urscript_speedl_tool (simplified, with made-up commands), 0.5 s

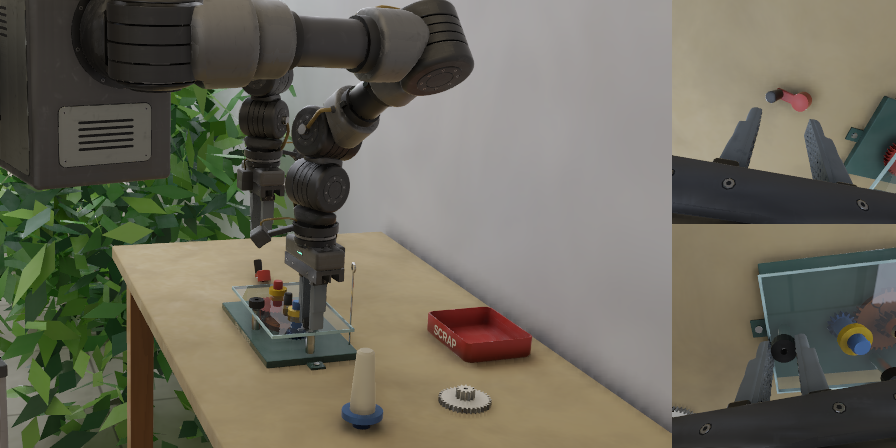R -10 559 1505, 0 100 0, -46 0 89, 23. L -114 527 1886, 0 100 -1, 40 -1 -92, 44. Base. Camera 627, 1 26 97, 100 -5 0

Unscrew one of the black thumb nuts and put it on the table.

right: speedl(in_tool([0.000, 0.000, 0.000, 0.00, 0.00, 0.00]), a=5)
right: rq_move(179)
left: speedl(in_tool([0.000, 0.000, 0.000, 0.00, 0.00, 0.00]), a=5)
left: rq_move(153)
set_base([0.000, 0.000, 0.000])
